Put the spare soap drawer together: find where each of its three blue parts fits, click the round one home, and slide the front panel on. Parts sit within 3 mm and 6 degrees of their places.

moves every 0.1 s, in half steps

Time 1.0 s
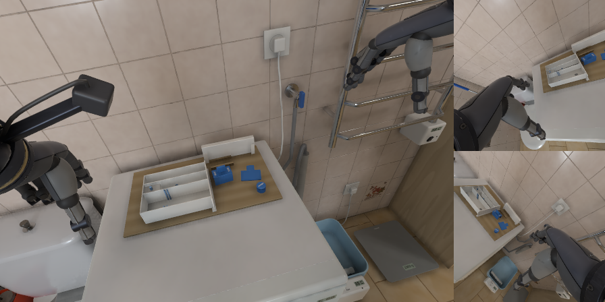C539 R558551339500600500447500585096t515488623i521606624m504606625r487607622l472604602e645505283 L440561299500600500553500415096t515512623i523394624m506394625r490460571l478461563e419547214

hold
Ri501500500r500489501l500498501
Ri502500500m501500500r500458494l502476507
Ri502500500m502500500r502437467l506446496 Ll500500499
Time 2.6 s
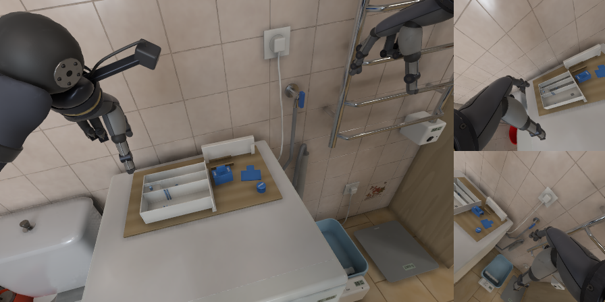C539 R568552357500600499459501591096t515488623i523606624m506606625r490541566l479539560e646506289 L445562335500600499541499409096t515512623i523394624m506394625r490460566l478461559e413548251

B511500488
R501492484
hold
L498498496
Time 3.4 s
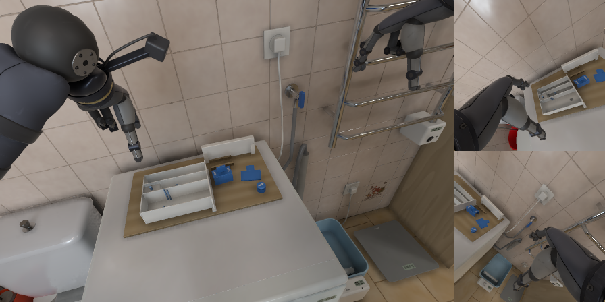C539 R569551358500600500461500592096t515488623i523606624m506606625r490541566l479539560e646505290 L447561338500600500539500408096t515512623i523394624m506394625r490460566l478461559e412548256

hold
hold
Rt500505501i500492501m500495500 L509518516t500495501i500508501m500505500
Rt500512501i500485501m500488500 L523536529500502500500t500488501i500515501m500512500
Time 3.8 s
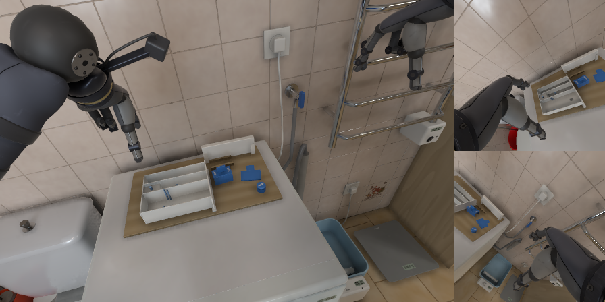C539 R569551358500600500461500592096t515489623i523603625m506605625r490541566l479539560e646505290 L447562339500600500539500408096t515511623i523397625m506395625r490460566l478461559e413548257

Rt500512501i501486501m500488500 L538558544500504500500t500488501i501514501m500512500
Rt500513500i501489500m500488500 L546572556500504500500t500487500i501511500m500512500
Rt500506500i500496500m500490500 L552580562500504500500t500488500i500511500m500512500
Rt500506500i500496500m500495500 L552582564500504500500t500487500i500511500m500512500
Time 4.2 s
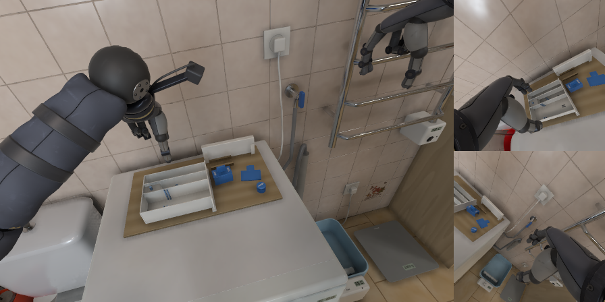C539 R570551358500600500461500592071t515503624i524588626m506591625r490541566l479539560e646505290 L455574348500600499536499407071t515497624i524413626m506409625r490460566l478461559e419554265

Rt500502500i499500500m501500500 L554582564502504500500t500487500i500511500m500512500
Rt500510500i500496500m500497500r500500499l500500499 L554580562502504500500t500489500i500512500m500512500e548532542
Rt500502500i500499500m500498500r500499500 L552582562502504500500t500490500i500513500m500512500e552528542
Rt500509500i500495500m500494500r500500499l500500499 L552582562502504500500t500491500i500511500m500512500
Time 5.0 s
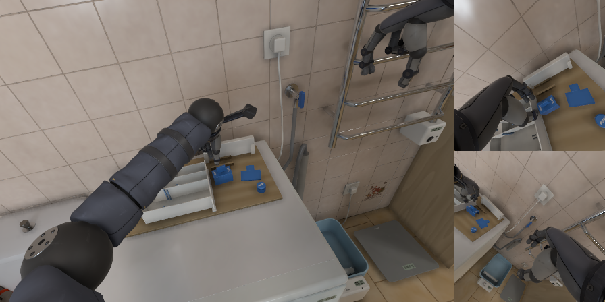C539 R570551358500600500461500592060t515509624i524585626m506585625r490540566l478539560e646505290 L477608374500600499530499405022t515473625i524436626m506435625r490460566l478461559e443567282

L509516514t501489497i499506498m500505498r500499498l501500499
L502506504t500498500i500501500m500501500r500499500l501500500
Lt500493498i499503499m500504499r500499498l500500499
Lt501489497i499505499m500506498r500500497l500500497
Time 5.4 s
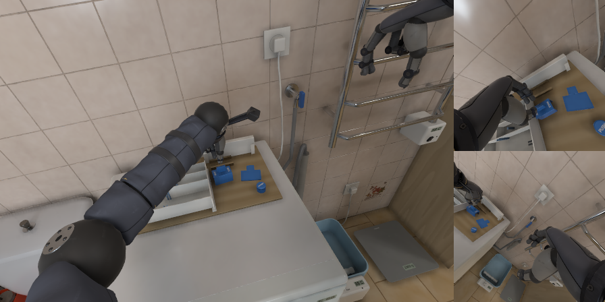C539 R569551358500600500461500592062t515508624i524585626m506585625r490540567l479539560e646505290 L479611377500600500530500405013t516467623i523439625m506438625r490460565l479461559e446568283

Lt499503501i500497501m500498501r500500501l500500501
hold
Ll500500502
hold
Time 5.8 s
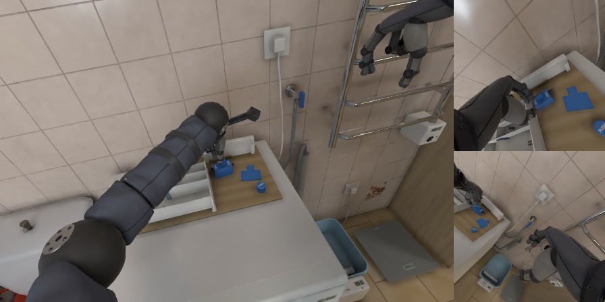C539 R570551358500600500461500592062t515508624i524585626m506585625r490540567l479539560e646505290 L479611377500600500530500405016t515468624i523437626m506437625r490460566l479461560e445568283

hold
hold
hold
L505504516
L511510532500498500500
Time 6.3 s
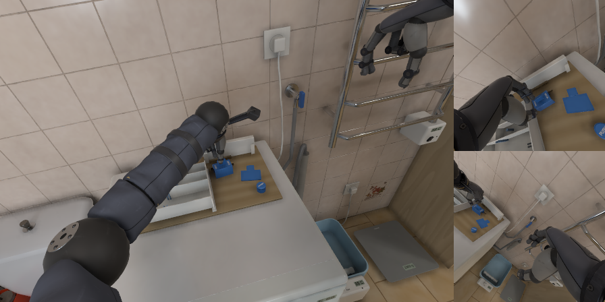C539 R569551358500600500461500592062t515508624i524585626m506585625r490540567l479539560e646505290 L480612379500600500530500405018t514469624i523437626m506436625r490459566l479461560e447568284

L512520541
L512528539
L507532522
L502530508t501496500i500505500m500504500
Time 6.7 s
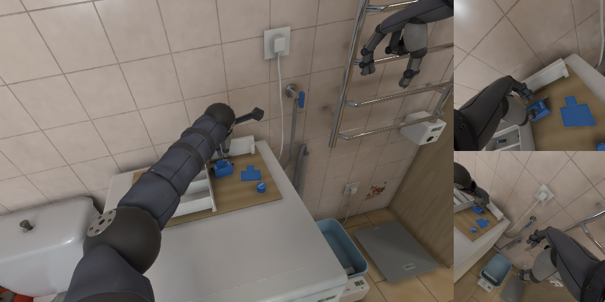C539 R570551358500600500461500592062t515508624i524585626m506585625r490540567l479539560e646505290 L482618385500600499531499405018t514469624i523437626m506437625r490459566l479461560e456569288

L496526500t501495500i500506500m500505500
L498518498t500495500i500506500m500505500
L500510500t500496500i500507500m500505500
L502504500500498500500t500496500i500506500m500505500
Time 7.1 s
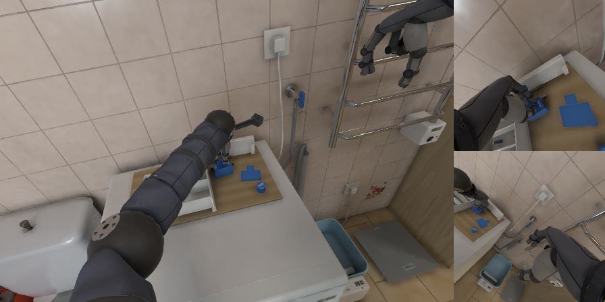C539 R569551358500600500461500592062t515508624i524585626m506585625r490540567l479539560e646505290 L482621385500600500531500405005t515464624i524445626m506443626r490459566l479461560e457571287

Lt500496500i500506499m500506500
Lt500501500i500503499m500506499
Lt501494498i499504498m500503498r500500499
Lt502486495i498506498m500504497r500500497l500500498
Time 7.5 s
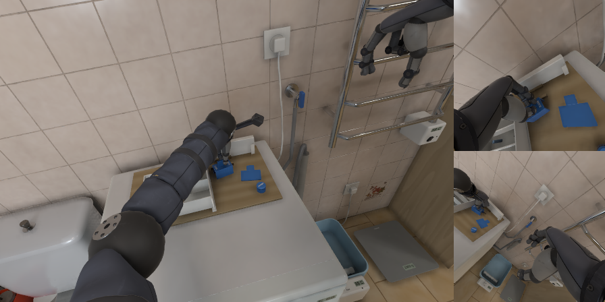C539 R570551358500600500461500592062t515508624i524585626m506585625r490540567l479539560e646505290 L482621385500600500532500405000t515463624i523449625m506447625r490459566l479461559e457571287

L500496500t502480493i498508497m500506496l501500497
L500488500t501484494r500500497
L500472500m499508496r500500497l501499497
L500460500i498507497e492474504
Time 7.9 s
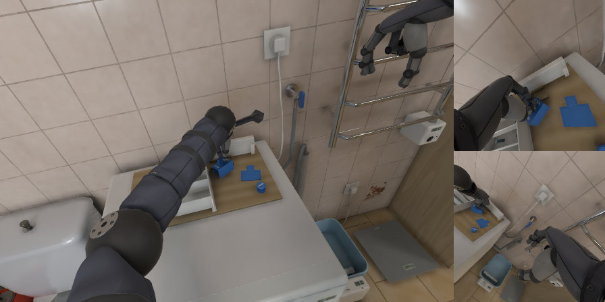C539 R570551358500600500461500592062t515508624i524585626m506585625r490540567l479539560e646505290 L482617385500600500532500405000t516459623i524450625m506446625r491460562l479460556e457570288

L500468500r500500497l500500498
Ll500500498
Lr499500497l500500498
hold
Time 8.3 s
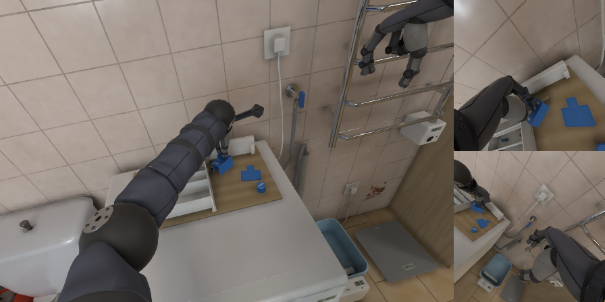C539 R570551358500600500461500592062t515508624i524585626m506585625r490540567l479539560e646505290 L482615385500600500532500405000t516459623i523450625m505446625r490460559l479460553e456567288

L498496500r500499498l500499498
L496472498500502500500
L488450494500506500500
L459444478500520498500t500486495r499499499l500499499
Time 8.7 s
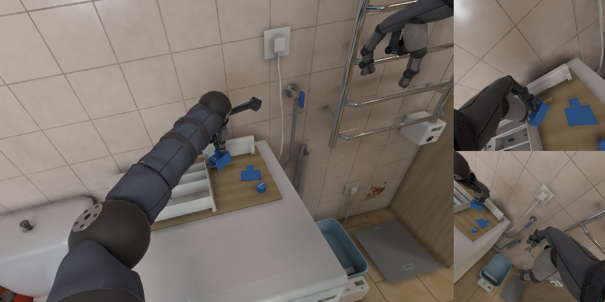C539 R570551358500600500461500592062t515508624i524585626m506585625r490540567l479539560e646505290 L481609385500600500530500405000t516459623i523450625m505446625r490459557l479459552e454565288

L425456463498536498500
L400478452496548496500
L392500446496554496500r500498499
L398510450496552496500
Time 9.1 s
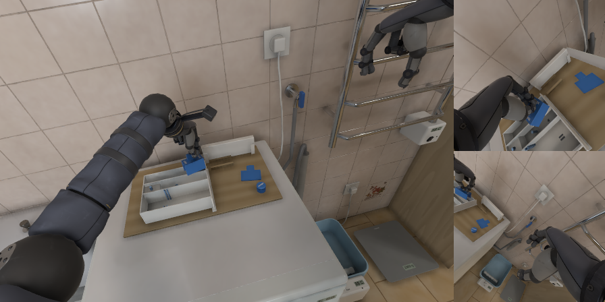C539 R569551358500600500461500592062t515508624i524585626m506585625r490540567l479539560e646505290 L459604374502600497493497400000t515459624i523450625m505446625r490457556l478458551e435566277

L412510456496544496500e446506454
L435506467498534496500
L457506478498522498500
L480506489498512500500
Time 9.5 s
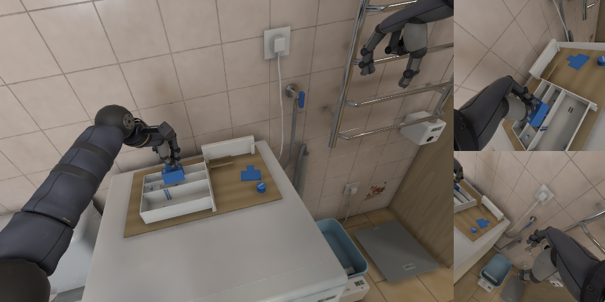C539 R569551358500600500461500592062t515508624i524585626m506585625r490540567l479539560e646506290 L448606368503600495473497404000t515459624i523450625m505446625r490457556l478458551e426567270

L492506498
L500504500
hold
hold
hold
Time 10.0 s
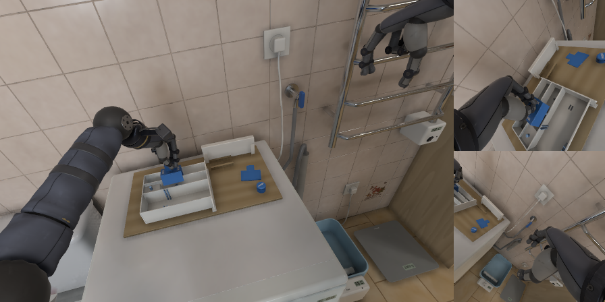C539 R570551358500600500461500592062t515508624i524585626m506585625r490540567l479539560e646505290 L447607368503600495471496404000t515459624i523450625m505446625r490457556l478458551e426567270

L502502498502504498500
L504504496504506496500
L502508496t499486494i499506498m500509495
L500512498
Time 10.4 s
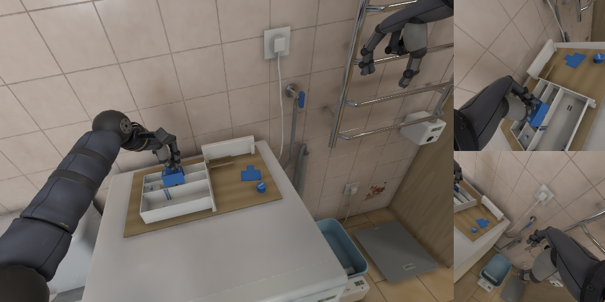C539 R569551358500600500461500592062t515508624i524585626m506585625r490540567l479539560e646505290 L447608368505600497468498405000t515459623i524450625m505446625r490457556l478458551e426569269

L498512504
L498508508502500500500i497508497
L500508500512500502500t498489496i498506497m500508496
L502510490520500505500t498492497i498505498m500506497
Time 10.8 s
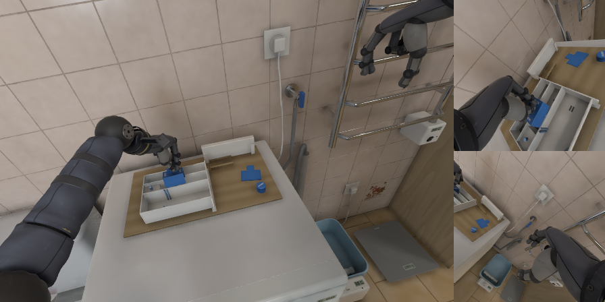C539 R570551358500600500461500592062t515508624i524585626m506585625r490540567l479539560e646505290 L447610368503600502468503405000t515459624i524452625m506446625r490457556l478458551e425570268

L502508488
L500502494506500500500
hold
hold
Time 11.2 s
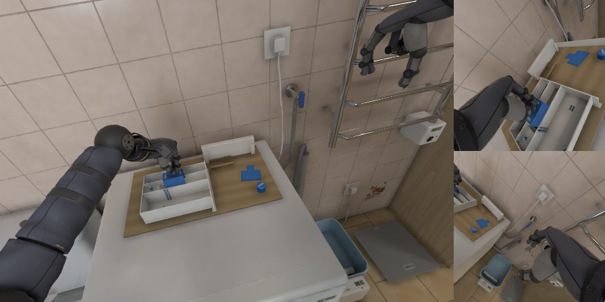C539 R569551358500600500461500592062t515508624i524585626m506585625r490540567l479539560e646505290 L447611367503600507468507405000t515460624i523451625m506446625r490457556l478458551e423573264

L502512496506500502500
L502526490512500502500
L500536490t498490496m500507497
L500538496t498489496i498506498
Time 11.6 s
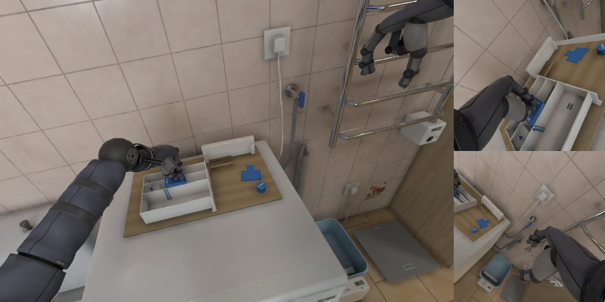C539 R569551358500600500461500592062t515508624i524585626m506585625r490540567l479539560e646505290 L447616366501599512468512406000t515460624i523451625m506446625r490457556l478458551e421577261

L500532500
L502524500
L500512500
L500506498
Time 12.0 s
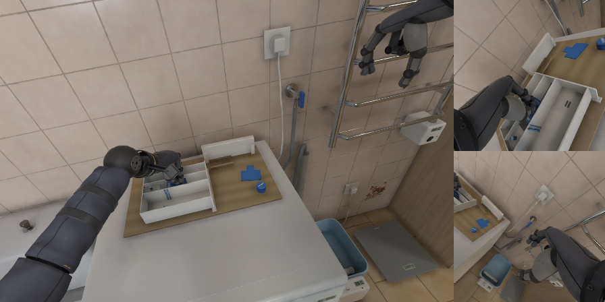C539 R570551358500600500461500592062t515508624i524585626m506585625r490540567l479539560e646505290 L447620366501599512468512406000t514460624i523452625m506446625r490457556l478458551e422579260

Lt499487495i498506497m500508496
L500504500500500500500t500486495i498507497
Lm499509496
hold
Lt500490496i499505498m499507497
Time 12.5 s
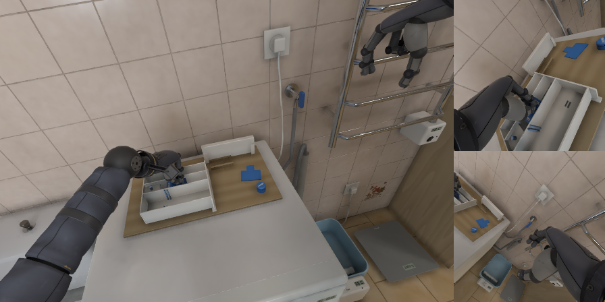C539 R570551358500600500461500592062t515508624i524585626m506585625r490540567l479539560e646505290 L447621366501599512468512406000t515459624i523452625m506446625r490457556l478458551e422579260

L500500498t500497499i500502499m500502499
L500498498t500501500i500499500m501499500
Lt500502500i499498500m501498500
L500494500t500504500i500496500m501497499
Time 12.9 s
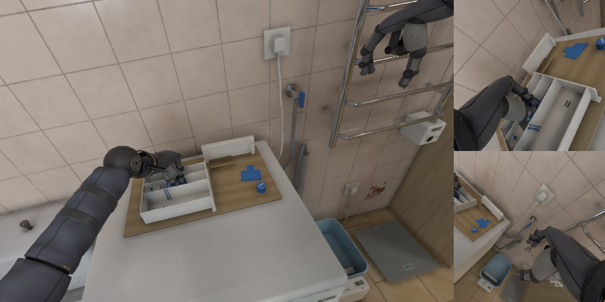C539 R569551358500600500461500592062t515508624i524585626m506585625r490540567l479539560e646505290 L447620366501599512468512406000t515461624i523450625m506444626r490457556l478458551e422579260

L500472500t500505500i500495500m501497499
L502450496502504500500i501491500m500497499r500501502l500501501e488474500
L505442478504518498500t500506500i500489500m500494500r500504504l501503503
L506444458506534496500r500501504l501502505
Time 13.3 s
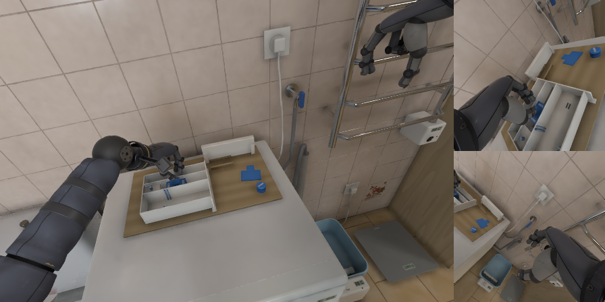C539 R570551358500600500461500592062t515508624i524585626m506585625r490540567l479539560e646505290 L448612364502599513463513408011t514466624i523442625m507440625r490458558l478460552e419575259

L508444440508548492500r500502504
L511440432510556492500t501501501r500500506l500500502
L513438430512560492500l500500502
L515438431512560490500
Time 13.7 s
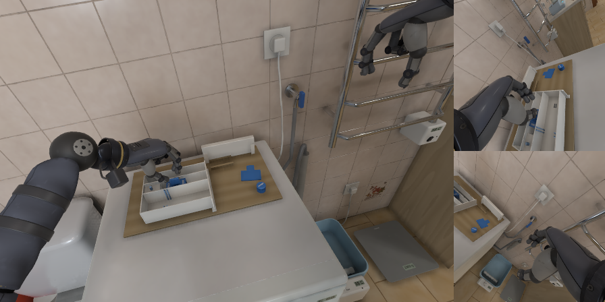C539 R569551358500600500461500592062t515508624i524585626m506585625r490540567l479539560e646505290 L451598349515597519429523434018t515469625i523437625m507436625r490460565l478461557e414574251

L515440431510560490500r500500502l501500502
L515440433510558492500
L510448440508552492500l500500502
L508456450506544494500
